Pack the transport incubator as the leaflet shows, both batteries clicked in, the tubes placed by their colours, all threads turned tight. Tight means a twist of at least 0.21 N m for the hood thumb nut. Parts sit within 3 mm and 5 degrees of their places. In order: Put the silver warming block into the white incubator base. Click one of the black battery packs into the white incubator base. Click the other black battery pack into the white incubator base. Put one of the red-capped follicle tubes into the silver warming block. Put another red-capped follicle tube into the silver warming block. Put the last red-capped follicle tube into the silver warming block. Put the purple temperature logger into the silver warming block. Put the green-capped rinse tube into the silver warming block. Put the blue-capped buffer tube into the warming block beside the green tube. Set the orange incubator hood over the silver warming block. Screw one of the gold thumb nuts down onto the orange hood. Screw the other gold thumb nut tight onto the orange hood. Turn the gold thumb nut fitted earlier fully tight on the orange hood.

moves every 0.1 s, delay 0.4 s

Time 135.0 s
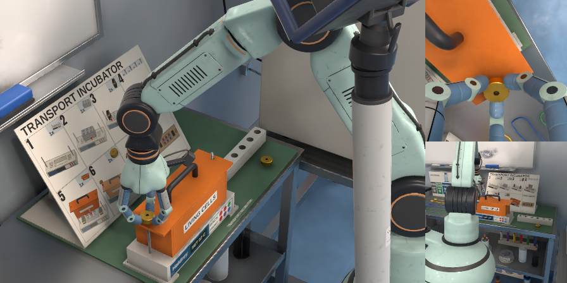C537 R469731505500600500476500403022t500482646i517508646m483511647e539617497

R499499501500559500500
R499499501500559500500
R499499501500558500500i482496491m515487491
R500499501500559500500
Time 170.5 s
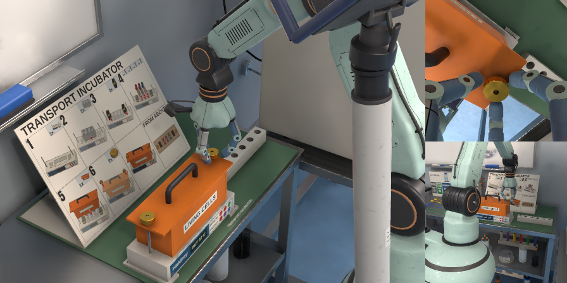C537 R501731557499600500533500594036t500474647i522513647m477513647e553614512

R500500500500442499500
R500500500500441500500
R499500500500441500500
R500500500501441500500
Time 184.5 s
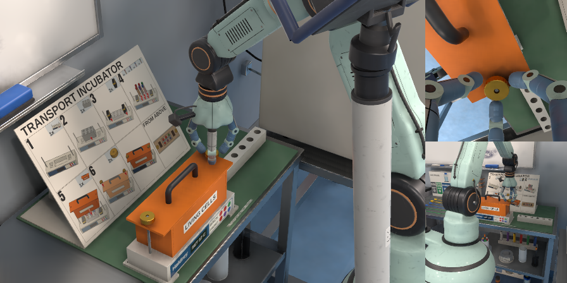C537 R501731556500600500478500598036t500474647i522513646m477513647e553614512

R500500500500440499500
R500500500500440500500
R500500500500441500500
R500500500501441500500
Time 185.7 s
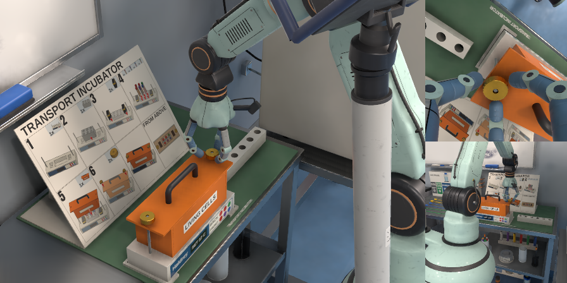C537 R501731556500600500475500403036t500474647i522513646m477513647e553614512

R500500500500478500500
Rt500505500i496498500m505497500
Ri500501500
R500500500500514500500t500511495i486492492m514492492
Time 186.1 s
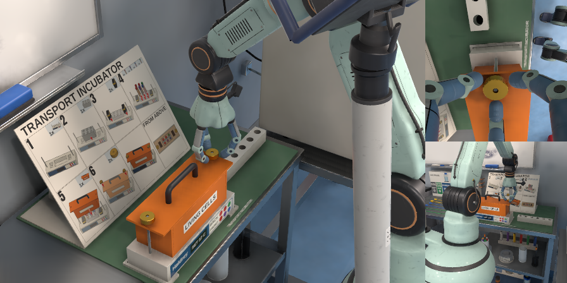C537 R501731556500600500549500413035t500474647i522512646m477513647e553614512

R500500500500537500500t500520489i473485482m526485482
R500500500500552500500t500522488i471484480m528483480
R500499500500557500500t500523487i470485479m529482478
R500499500500558500500t500526485i466483474m533480473
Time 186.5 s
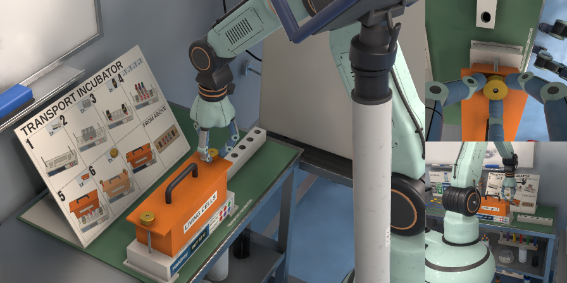C537 R501731556500600500556500417025t500479647i518510647m483510647e553614512

R500499500500559500500i465483474m533479473
R500499500500560500500
R500499500499559500500i465484474
R500499500499559500500
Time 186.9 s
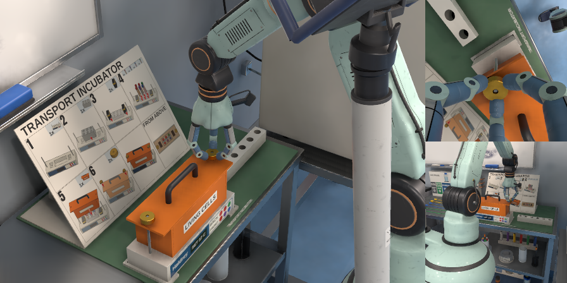C537 R501731556500600500472500404020t500481645i517507646m485510646e553614512

R500499500500559500500
R501499500500558500500i466485475
R501499500500559500500
R501499500500559500500
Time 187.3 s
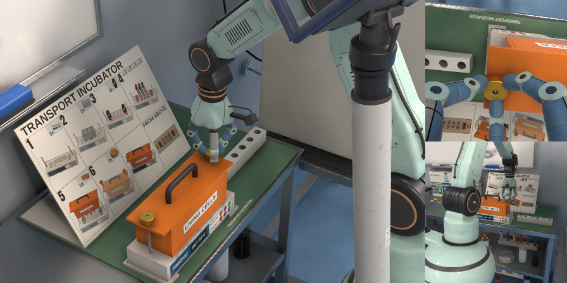C537 R500731556500600500412500453020t500481645i516507645m485510646e553614512

R501499500499560500500
R501499500499560501500t500525485m533480474
R501499500500558500500
R501499500500560500500
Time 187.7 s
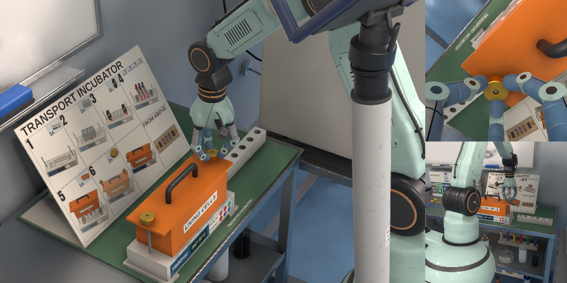C537 R500731556500600500412500548020t500481645i516508646m484510646e552614512

R501499500500560500500
R501498500500559500500t500524486i465486475m532478474
R500498499499560500500
R500499499500546501500
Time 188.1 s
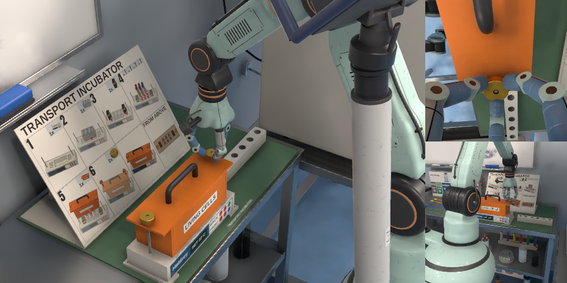C537 R500731557500600500472500596020t500482645i516508646m485510646e552614512

R500499500500523500500i463490475m530475474
R500498500500506500500i461493475m527474475
hold
Rt500523487i461495475m526472475
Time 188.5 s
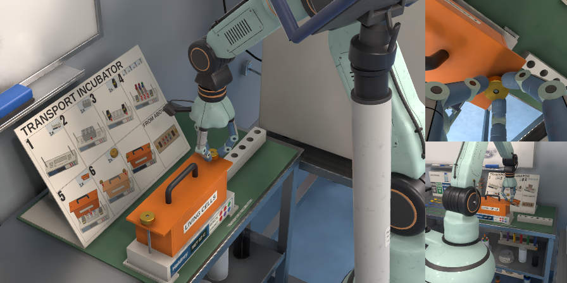C537 R500731557500600500555500584020t500482645i518505646m487513646e552614513

R500499500500506500500
R500499500500517500500i460495475m525471475
R500498500500518500500
R500498500500510500500t501523487i460496475m525471475
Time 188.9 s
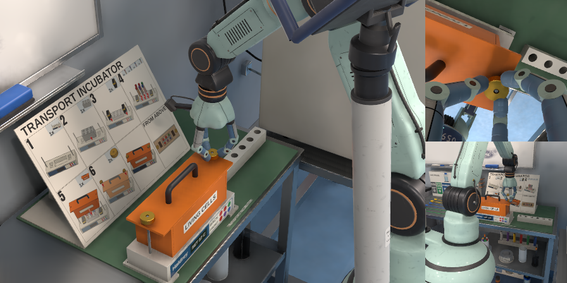C537 R501731556500600500563500577020t500482645i519504646m488513646e553614512

R500499499
Rt501524486i465488475m524470475
Rt501523487i469483477m524470476
R500499499500506500500
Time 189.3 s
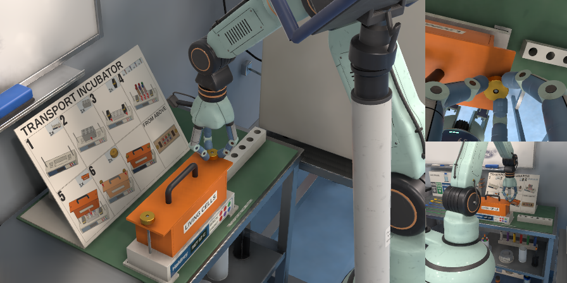C537 R501731557500600500577500564020t500481645i514511646m488513646e553614512

R500499499500514500500t501523487i471483478m523470476
R499499499500515500500
hold
R499499499500504500500t501524486i470483477
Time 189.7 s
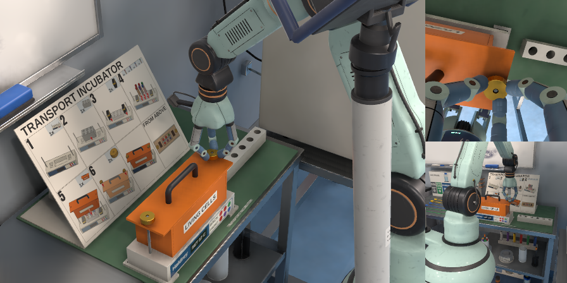C537 R501731557500600500578500562020t500481645i512514645m488512646e553614512

R499499499500502500500
hold
Rt500513494i483491490m514483489
Rt500501500i499500500m500500501
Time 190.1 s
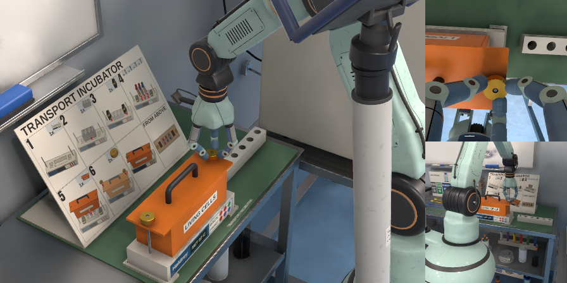C537 R501731557500600500586500552020t500481645i512513645m488512646e553614512

Rt500498500i501501500m498501500
Rt500496500i503502500m496501500
Rt500493500i506502499m491501499
Ri508501500m490501500
R500500500t500498500i507500500m491500500
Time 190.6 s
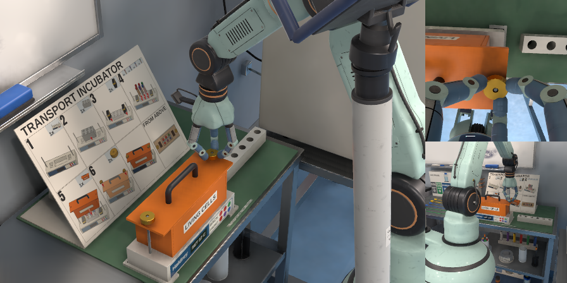C537 R501731556500600500586500551023t500479646i514513646m488514646e553614512

Rt500500501i504499501m496499501
hold
hold
Ri500499500
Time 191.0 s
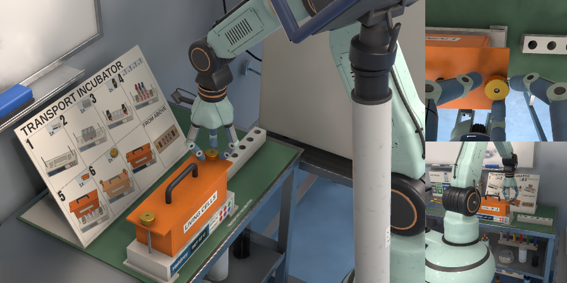C537 R500731556500600500586500551036t500473646i521515646m479515646e553614512

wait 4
R500501500
hold
R500501500
hold
hold
R500487500500499500500
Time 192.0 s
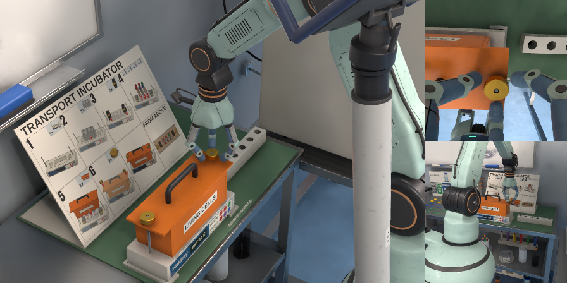C537 R501731556500600500586500551038t500473647i524514647m476514647e553614512

R498475499500495500500
R491472494500481501500
R483475488499465501500t500499500m499500500
R477480482499458500500
R476486476499456500500
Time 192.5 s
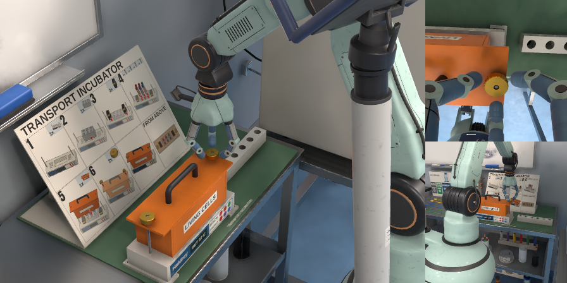C537 R500727556500600500586500552038t500473647i524514647m476514647e553613512

R477492471499457500500
R477496468500456501500
R477499467500456501500
R478501465500457500500
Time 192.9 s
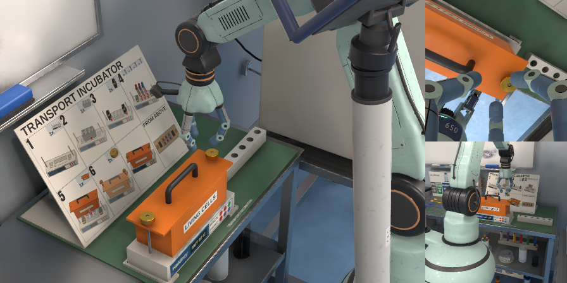C537 R493717550499600499548501587039t500472647i524514647m476514647e555611508

R479503463500457500500
R480504462500456501500
R481504463500457501500
R483506463500457500500
